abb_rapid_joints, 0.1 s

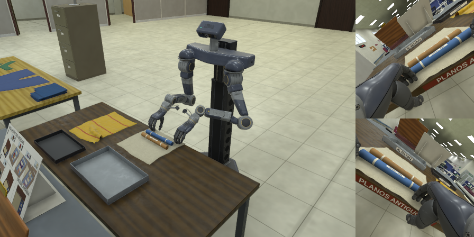R joints -3 -3 -11 112 -10 -54 15, 487 -117 7, 31 7 -95, 95 2 31, 42, tips 15 19 124, 21 74 125, 4 77 126, -13 75 122, -28 76 109. L joints 62 32 -105 111 -12 -64 60, 485 100 7, 31 -6 -95, -95 -1 -31, 42, tips 15 -19 125, 21 -75 125, 4 -77 126, -13 -75 121, -27 -77 110. Torso joints 531. Base. Camera 1560 1158 990, -62 -62 -48, -70 71 -1
T_ROB_R: MoveAbsJ [-2.9,-2.8,-11.3,111.6,-10.0,-54.5,15.3], vmax, fine, tool0;
T_ROB_R: g_MoveTo 41.5;
T_ROB_R: Set_thumb [15.3,19.1,124.4];
T_ROB_R: Set_index [20.7,73.9,125.2];
T_ROB_R: Set_middle [3.7,77.2,126.4];
T_ROB_R: Set_ring [-12.7,74.7,122.1];
T_ROB_R: Set_little [-27.7,76.4,109.4];
T_ROB_L: MoveAbsJ [61.6,32.4,-105.3,110.8,-12.0,-64.4,60.2], vmax, fine, tool0;
T_ROB_L: g_MoveTo 41.9;
T_ROB_L: Set_thumb [15.3,-19.1,124.6];
T_ROB_L: Set_index [21.0,-74.7,125.2];
T_ROB_L: Set_middle [4.0,-77.2,126.2];
T_ROB_L: Set_ring [-12.7,-74.5,121.2];
T_ROB_L: Set_little [-27.2,-77.1,109.5];
Set_torso [531.0];
Set_base [0.0,0.0,0.0];

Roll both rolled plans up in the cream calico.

T_ROB_R: MoveAbsJ [-2.5,-11.0,-11.5,111.4,-15.6,-38.2,18.8], vmax, fine, tool0;
T_ROB_R: g_MoveTo 39.0;
T_ROB_R: Set_thumb [15.2,19.1,124.0];
T_ROB_R: Set_index [20.7,73.8,125.2];
T_ROB_R: Set_middle [3.7,72.4,125.5];
T_ROB_R: Set_little [-27.8,76.5,109.4];
T_ROB_L: MoveAbsJ [71.9,30.8,-119.3,110.5,-28.2,-57.3,69.6], vmax, fine, tool0;
T_ROB_L: g_MoveTo 39.4;
T_ROB_L: Set_thumb [15.2,-19.2,124.6];
T_ROB_L: Set_index [21.0,-74.8,125.3];
T_ROB_L: Set_middle [3.5,-72.2,125.2];
T_ROB_L: Set_little [-27.2,-77.2,109.5];
Set_base [0.1,0.2,0.0];
